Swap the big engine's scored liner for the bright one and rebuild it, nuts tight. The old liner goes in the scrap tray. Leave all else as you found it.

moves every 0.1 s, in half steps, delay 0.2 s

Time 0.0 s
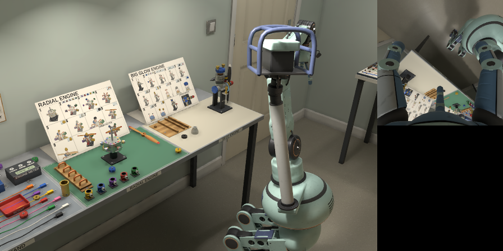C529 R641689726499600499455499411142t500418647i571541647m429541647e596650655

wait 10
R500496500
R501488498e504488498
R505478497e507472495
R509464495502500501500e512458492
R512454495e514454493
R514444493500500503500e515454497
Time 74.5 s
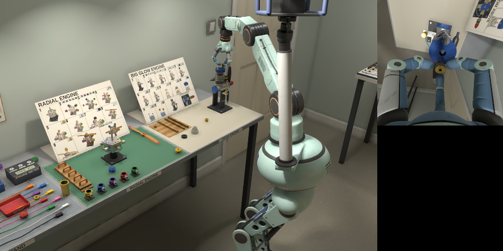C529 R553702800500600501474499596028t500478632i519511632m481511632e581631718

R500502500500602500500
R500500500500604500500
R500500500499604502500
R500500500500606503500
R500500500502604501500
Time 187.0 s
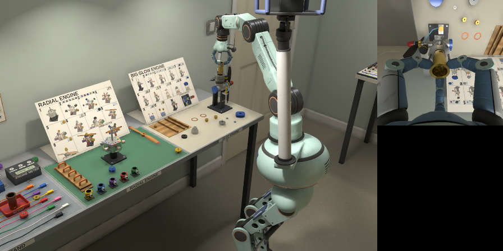C529 R548700795500600500403500474032t500475631i521511632m479511632e579626715

hold
R501502498508500509500
R503504497517500517500
R507504495517500517500i486492492m513491492
R507506495511500512500
R503508497506500505500
R500506500
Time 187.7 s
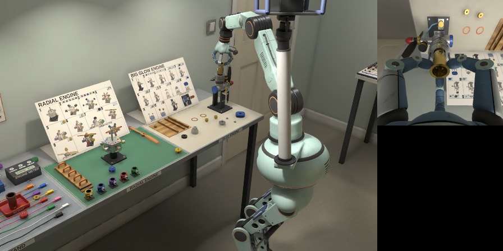C529 R548701795490599510404493474032t500475631i520511632m479511632e583619708

R501504498
R503502497
R504500495
R504502495
R501504498497500497500
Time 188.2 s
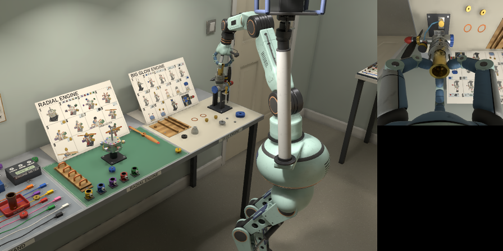C529 R549703795488599512404492474032t500475631i520512632m479511632e583618707

R499504502494500495500
R496506505489500491500
R495508506489500488500
R492510506487500487500
R493512505489500488500
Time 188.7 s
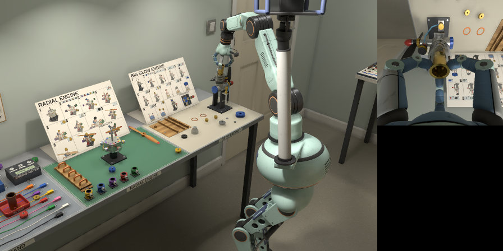C529 R549704795493600506404495474032t500475631i520512632m479511632e581622711

R496508505
R499502502497500497500
hold
R500500500500500500500
R500502500t500510496i487491491m514492492
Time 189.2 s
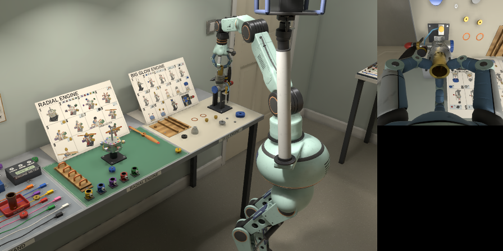C529 R548706796500600500403500474032t500475631i520512632m479511632e579627716

R500510500
R500522500
R500530500
R500530500
R500524500
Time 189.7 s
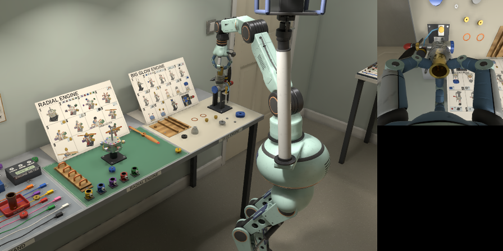C529 R548709796500600500403500474032t500475632i520511632m479511632e578627716

R500520500
R500514500
R500508500
hold
R500502500
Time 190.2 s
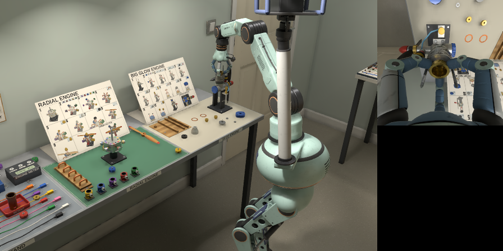C529 R548715796500600500403500474032t500475632i520511632m479511632e578628717

hold
hold
Rt500505497i493496496m507496496
R500500500t500500501i499500500m501500500
Rt500498500i502501500m498501500
Rt500496500i503502500m497502500
Rt500495500i504502500m497502500
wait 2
Rt500499500i502501500
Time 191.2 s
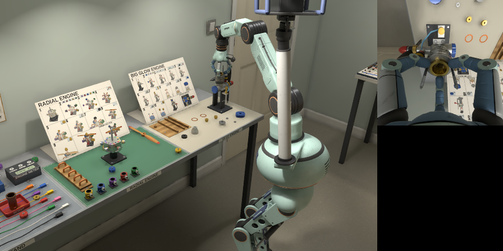C529 R548715795500600500403500474042t500469632i524513632m475513632e578628717

R500500500t500499500
hold
R500498500t500501500
hold
Rm499501500
Ri500501500
Rm499501500
hold
Rm500501500
R500490500i501501500m499501500
R500472500
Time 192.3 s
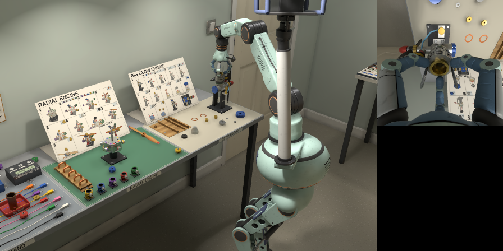C529 R548715795500600500403500474044t500469632i526515632m474514633e578628717

R498448499
R498422496
R486414483
R465424460
R445448441
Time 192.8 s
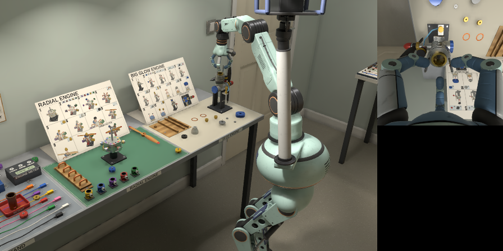C529 R547701795500600500403500474046t500469632i527516632m473515633e579625714

R434480429
R433512428
R436538430
R444560440
R450576448
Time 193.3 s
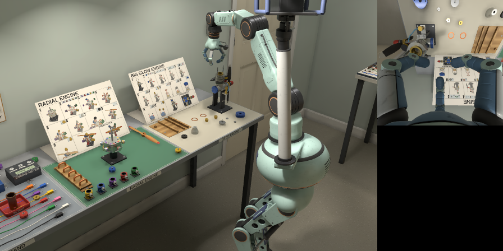C529 R532695778500600500403500474046t500469632i527516632m473515633e574618702

R458586457
R462592461
R466596463
R469594469
R472598471
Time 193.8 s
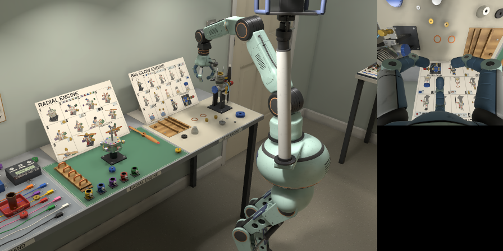C529 R520717765501600500403501474046t500469632i527516632m473515633e567621701

R475600474
R480596478
R484592484
R489584491
R494570495
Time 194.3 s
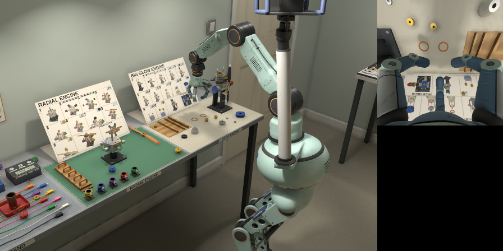C529 R513744758501600500403501474046t500469632i527516632m473515633e558630705

R498552499
R500536500
R501522498
R500508500
hold
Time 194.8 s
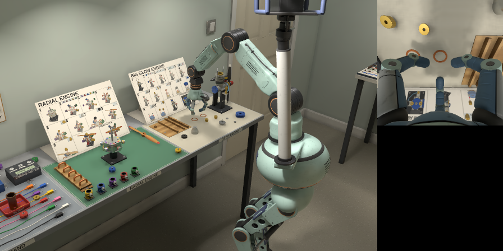C529 R512759757500600500403500474046t500469632i527516632m473515633e555637708

hold
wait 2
R500514500
R498528499
R498538499
R499538502
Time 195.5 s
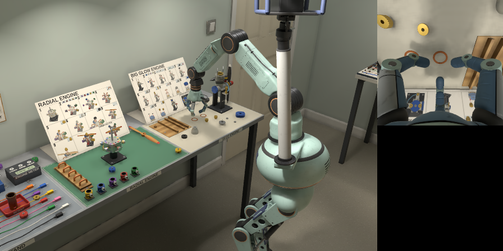C529 R512761757500600500403500474046t500469632i527516632m473515633e554639709

R500532500
R500522500
R500514500
R499510502
R500506500
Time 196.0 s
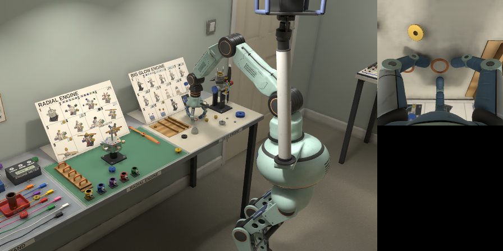C529 R512770756500600500403500474046t500469632i527516632m473515633e552644711

Rt500499501m501500501
Rt500502500i496498499m504498499
Rt500504499i493496498m508496497
Rt500506498i492495497m509495496
R500502500t500503499i496498498m504498498
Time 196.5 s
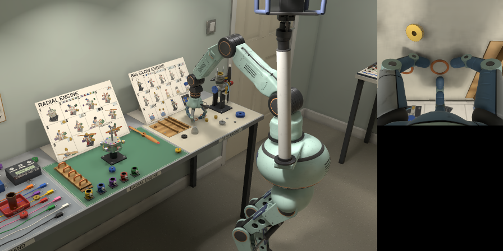C529 R512770757500600500403500474039t500471631i524514631m477513631e552644711

Rt500495502i506503503m493504503
R500498500t500493503
Rt500493503
Rt500496502i504502501
R500500500t500497502i503502501
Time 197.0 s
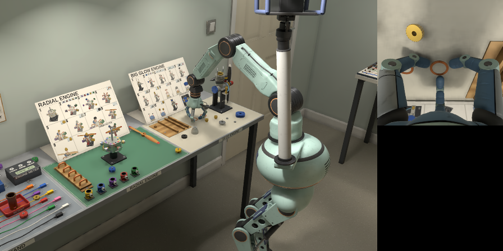C529 R512770757500600500403500474043t500469632i525514632m474515632e552644711

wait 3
Rt500499501
Ri500500501
R500504500
R500506500
Rt500500501
R502506501
hold
hold
Rt500501500i498499500m502499500
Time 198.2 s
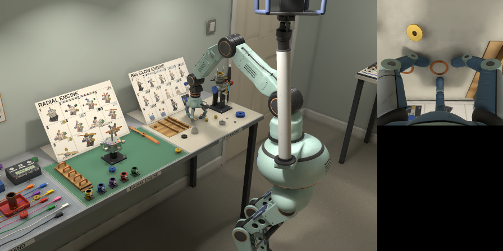C529 R512770757500600500403500474047t500468633i527516633m473516633e552644711

Rt500510500i496497500m504498500
hold
Rt500506500i496498500m504498500
Rt500502500i496498500m504498500
Rm504498500
Rt500498500i500500501m500499500
Rt500501499i497498499m503498499
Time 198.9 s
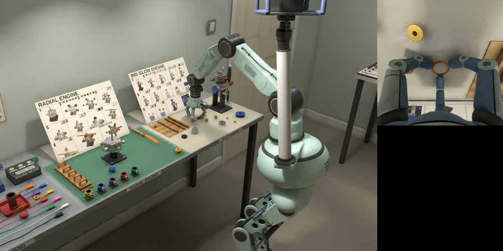C529 R512770757500600500403500474032t500477632i522513632m479513632e552644711

Ri496498498m504498498
Rt500502499m504498498
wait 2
R500498500
R500494500
R500488500
R500482500
R500472500
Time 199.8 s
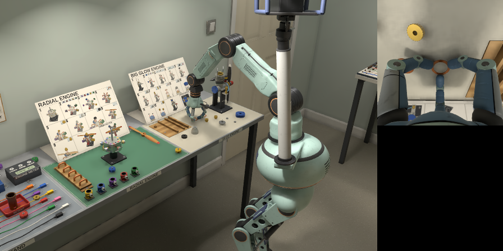C529 R512769757500600500403500474032t500477632i521512632m479512632e552643711

R500460500
R501436498
R503416500
R505404504
R509402508
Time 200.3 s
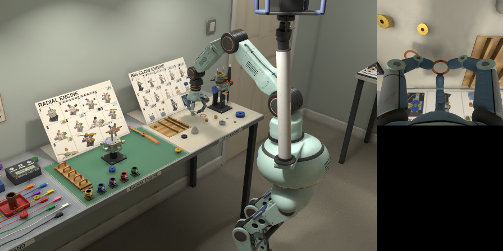C529 R512754757500600500403500474032t500477632i521512632m479512632e556634707

R514398514
R520402520
R525404526
R528404529
R531406531
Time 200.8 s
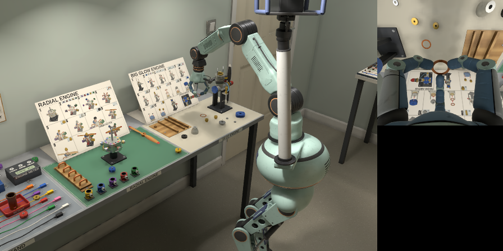C529 R516727761500600500403500474032t500477632i521512632m479512632e565623701

R531410531
R533410535
R538414539
R544420547
R552432554
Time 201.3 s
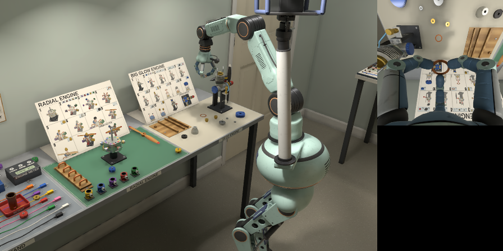C529 R525702771500600500403500474032t500477632i521512632m479512632e572618700

R559454563
R564472570
R561492567
R558508564
R543524549
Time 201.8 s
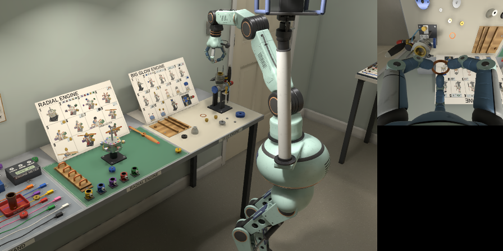C529 R541691788500600500403500474032t500477632i521512632m479512632e578621709

R528532532
R514530517
R503524505
R500514500
R500506500
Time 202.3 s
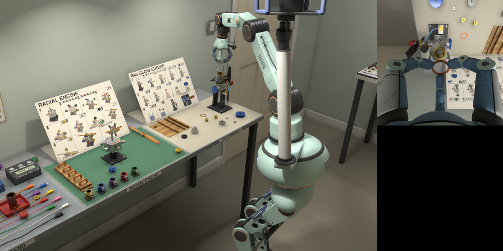C529 R548698796500600500403500474032t500477632i521512632m479512632e579626715

hold
hold
hold
R502516501
R503534503
R502548504
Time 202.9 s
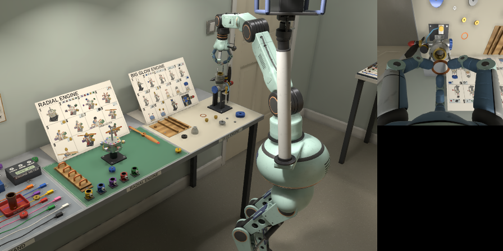C529 R548700796500600500403500474032t500477632i521512632m479512632e579626715

R500552503
R500542500
R500528500
R500516500
R500510500
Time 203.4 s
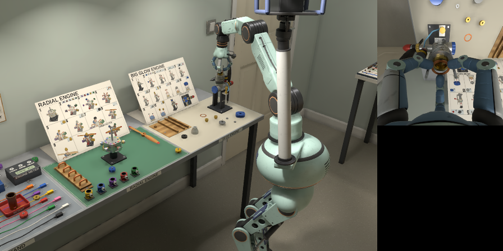C529 R549711796500600500403500474032t500477632i521512632m479512632e578628717

R500506500
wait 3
Ri498499499m502499499
Rt500501500i499500500m501500500
Rt500498500i502501500m498501500
Rt500495500i504502500m496502500
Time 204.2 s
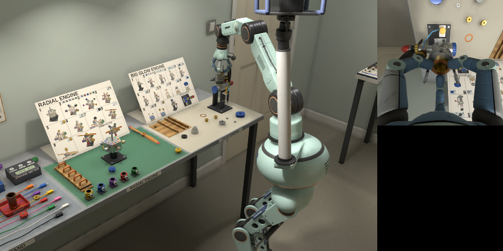C529 R548713796500600500403500474032t500477632i521512632m479512632e578628717

Rt500493500i505503500m495503500
hold
Rt500497501
Ri501501501
hold
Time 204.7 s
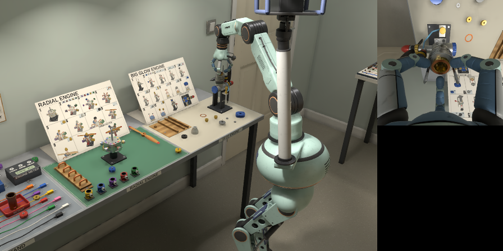C529 R549713796500600500403500474045t500469633i526515632m474515632e578628717

R500502500m499501501
R500504500
R500504500
R500504500
R500504500
R500504500
hold
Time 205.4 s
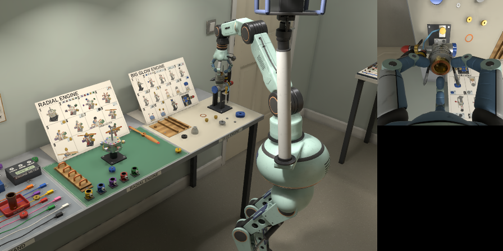C529 R549714796500600500403500474046t500469633i527516633m473516633e578628717

hold
hold
R500482500
R498462499
R498436496
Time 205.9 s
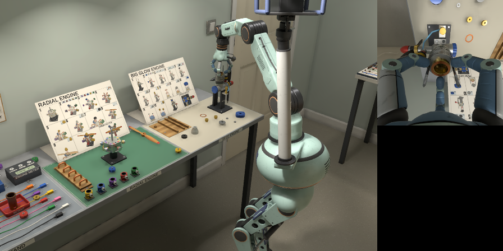C529 R548713796500600500403500474046t500469633i527516633m473516633e578628717

R493418489
R476420469
R456436447
R442464433
R435486425
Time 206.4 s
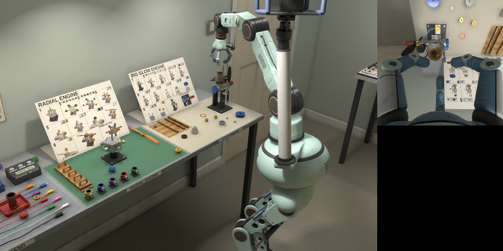C529 R543694790500600500403500474046t500469633i527516633m473516633e578622710

R437514426
R442538433
R453564447
R469584466499500502500
R481598482
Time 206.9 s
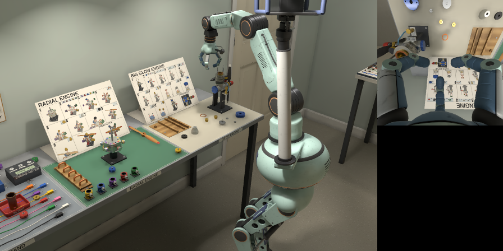C529 R528700771500600500403501474046t500469633i527516633m473516633e573617700

R491602492
R497604497
R500604500
R500606500
R499600502
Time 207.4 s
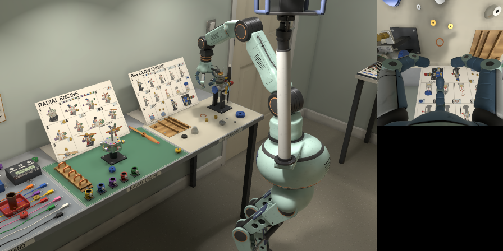C529 R525728769500600500403500474046t500469633i527516633m473516633e568624705

R499598502
R499586502
R500576500
R500560500
R500542500
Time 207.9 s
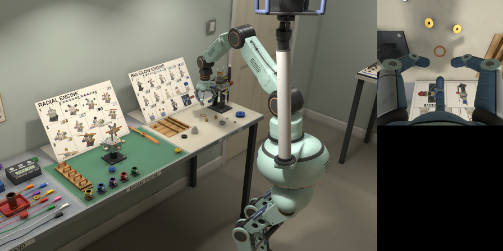C529 R525753769500600500403500474046t500469633i527516633m473516633e562634713

R500528500
R500514500
hold
R500500500
hold
